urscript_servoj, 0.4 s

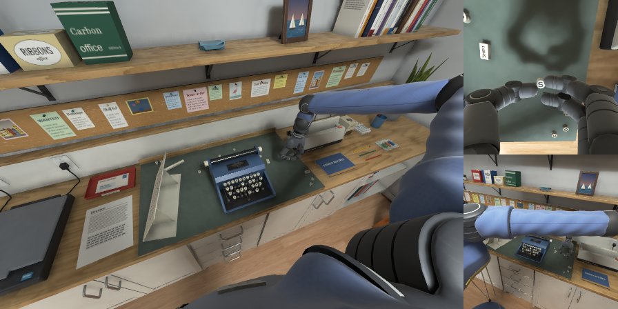R joints 102 69 -126 99 -65 0 -146, 658 -602 70, 0 1 -100, -9 -100 -1, 6, tips 0 -16 159, 15 14 160, -15 11 159. Torso joints 782. Base. Head -20 45. Camera 132 -38 800, 66 -24 -71, -34 -94 0
servoj([1.7790, 1.2094, -2.1923, 1.7342, -1.1345, 0.0034, -2.5511])
rq_move(244)
set_thumb([0.000, -0.016, 0.159])
set_index([0.015, 0.014, 0.160])
set_middle([-0.015, 0.011, 0.159])
set_torso([0.782])
set_base([0.000, 0.000, 0.0000])
set_head([-0.3482, 0.7845])

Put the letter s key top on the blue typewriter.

servoj([1.8243, 1.1805, -2.1561, 1.9434, -1.2062, -0.0375, -2.2987])
rq_move(248)
set_thumb([0.000, -0.015, 0.158])
set_index([0.015, 0.012, 0.159])
set_middle([-0.015, 0.012, 0.160])
set_torso([0.780])
set_base([0.000, 0.000, -0.0002])
set_head([-0.3467, 0.7843])
